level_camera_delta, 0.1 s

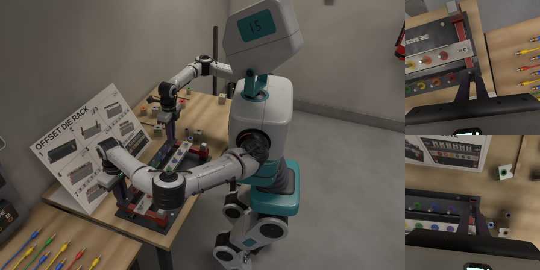R -157 924 1112, -1 100 0, 43 0 90, 15. L -311 924 752, 0 100 0, -49 0 -87, 14. Base. Camera 1004, -1 63 77, 100 1 0

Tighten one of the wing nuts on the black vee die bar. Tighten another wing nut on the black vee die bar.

R500500500500528500487 L501500499499554500486 B500500500
